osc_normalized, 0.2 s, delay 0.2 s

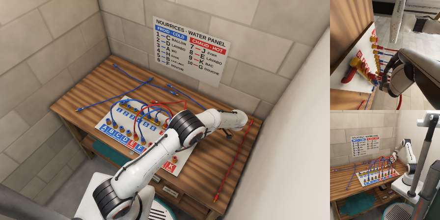R 537 -168 126, 42 77 -49, -86 51 6, 1, tips 24 50 155, 26 81 158, 9 64 89, -14 61 79, -31 59 72. Base. Camera -89 -226 1124, 58 14 -80, 24 -97 0

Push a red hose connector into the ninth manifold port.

[0.000, 0.005, -0.012, 0.008, -0.006, 0.009, 1.00, 0.000, 0.000, 0.000, 0.000, 0.000, 0.000, 0.000, 0.000, 0.000, 0.000, 0.000, 0.000, 0.000, 0.000, 0.000, 0.000, 0.000, 0.000]
